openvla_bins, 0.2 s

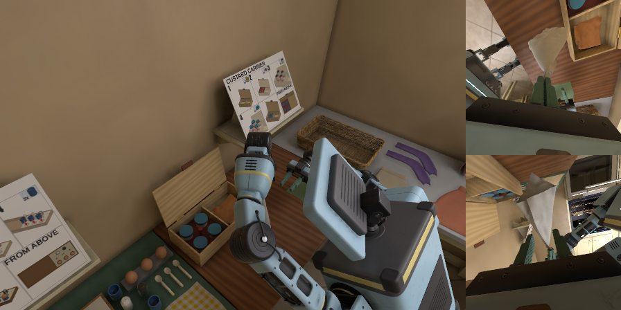R 231 130 1242, -66 60 -46, 75 44 -50, 37. L 117 111 1060, 16 72 68, -26 -63 73, 2. Base. Camera 1141, 0 -76 -65

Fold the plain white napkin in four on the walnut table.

127 130 129 128 127 127 87 128 127 129 128 138 136 13 128 128 128
